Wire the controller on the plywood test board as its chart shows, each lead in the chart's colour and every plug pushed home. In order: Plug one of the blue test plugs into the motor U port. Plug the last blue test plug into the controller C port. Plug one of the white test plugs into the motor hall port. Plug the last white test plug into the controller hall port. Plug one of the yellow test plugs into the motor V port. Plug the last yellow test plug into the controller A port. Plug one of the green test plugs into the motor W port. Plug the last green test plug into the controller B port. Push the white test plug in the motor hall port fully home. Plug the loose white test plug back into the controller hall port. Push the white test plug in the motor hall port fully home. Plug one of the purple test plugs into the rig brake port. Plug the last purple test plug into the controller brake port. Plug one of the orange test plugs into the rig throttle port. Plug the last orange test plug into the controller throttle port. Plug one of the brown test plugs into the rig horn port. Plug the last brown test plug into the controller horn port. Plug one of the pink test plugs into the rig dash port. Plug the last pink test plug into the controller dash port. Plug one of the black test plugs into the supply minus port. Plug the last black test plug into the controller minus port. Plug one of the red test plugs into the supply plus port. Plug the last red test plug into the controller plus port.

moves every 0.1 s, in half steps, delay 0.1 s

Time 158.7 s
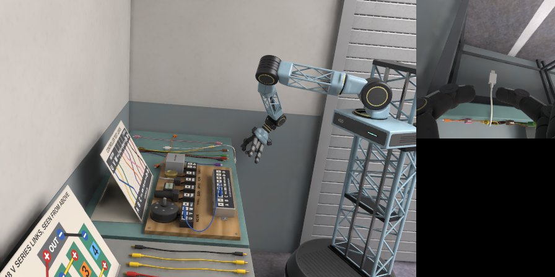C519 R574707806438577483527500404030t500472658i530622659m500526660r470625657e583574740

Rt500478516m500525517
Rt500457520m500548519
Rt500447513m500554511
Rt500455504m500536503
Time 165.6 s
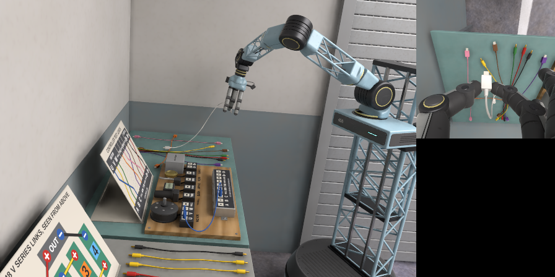C519 R541632786479598500500500400011t500482675i530594676m500517678r470595677e597525686

R400418455500500516500
R398420453500500516500
R397420451499498519500
R398422453499498519500
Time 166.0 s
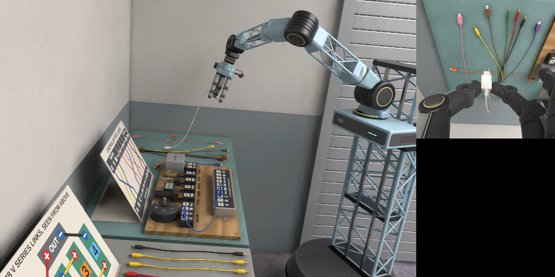C519 R519614777468595500500500400011t500482675i530594676m500517678r470595677e601520682

R398422455500500518500e505496488
R398422453500500518500e501500489
R397422451499500521500e501500496
R398422455499500521500
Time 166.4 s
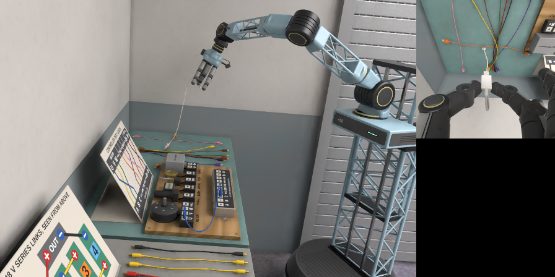C519 R497597767457590500500500400011t500482675i530594676m500517678r470595677e602519680

R399422457501500520500
R398422455501500520500
R400422453499498519500
R407430459499498519500
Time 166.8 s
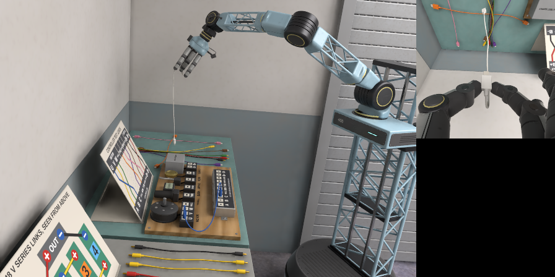C519 R474580757445584500500500400011t500482675i530594676m500517678r470595677e601520681

R420440466500500516500
R437454472501500514500
R456464480500500510500
R473480492500500508500
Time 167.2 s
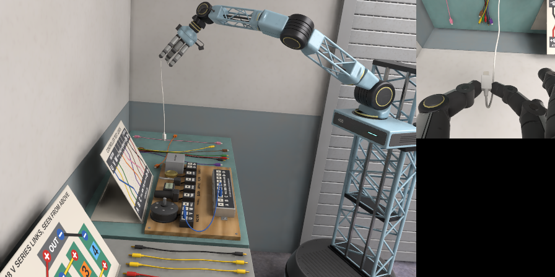C519 R458568750438578500500500400011t500482675i530594676m500517678r470595677e598523685

R489492499
hold
hold
hold
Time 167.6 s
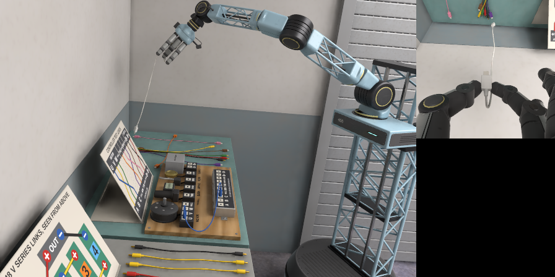C519 R456566749436577500500500400011t500482675i530594676m500517678r470595677e597524686

hold
R500500500
R500500502
hold
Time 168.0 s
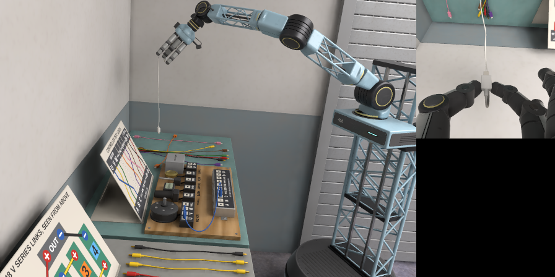C519 R456566749436577500500500400011t500482675i530594676m500517678r470595677e597524686

hold
hold
hold
R522500499499500494500
